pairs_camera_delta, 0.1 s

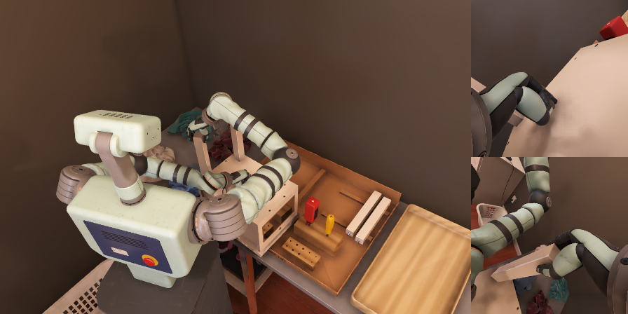R -134 -63 1377, 5 63 77, -98 -13 17, 27, tips 13 20 104, 18 60 106, 3 60 105. L 52 109 1518, 42 45 79, -67 74 -7, 0, tips 18 -37 68, 14 -41 105, 5 -37 62. Base. Camera 1373, -9 -72 -69

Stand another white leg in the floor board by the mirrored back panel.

R: position x=+1 y=-1 z=+1 rotation rx=-0.1 ry=+0.0 rz=+0.0 grip=-15 thumb thumb_x=+4 thumb_y=+38 thumb_z=-18 index index_x=-1 index_y=-27 index_z=-10 middle middle_x=+1 middle_y=-14 middle_z=-5 | L: position x=+1 y=+7 z=+8 rotation rx=-0.4 ry=-0.5 rz=+0.5 thumb thumb_x=+0 thumb_y=+0 thumb_z=+0 index index_x=+1 index_y=+6 index_z=-2 middle middle_x=-1 middle_y=+0 middle_z=+0 | base forward=+0 left=+0 turn_left=+0.0
